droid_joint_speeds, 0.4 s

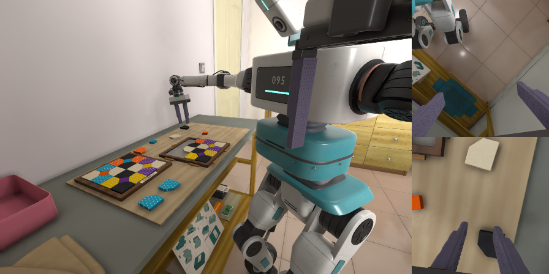R joints 106 99 -103 63 -91 100 -76, 234 -710 869, -9 12 -99, 64 -75 -15, 45. L joints 123 67 -84 118 120 -114 58, 322 300 1081, 0 0 -100, 0 100 0, 128. Torso joints 306. Base. Camera 534 411 1180, -35 -87 -34, -92 38 -4

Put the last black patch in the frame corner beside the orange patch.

[-0.19, -0.37, -0.17, -0.93, 0.23, -0.12, -0.60, 0.65, 0.00, 0.00, 0.00, 0.00, 0.00, 0.00, 0.00, 0.00, 0.000, 0.000, 0.000, 0.000]
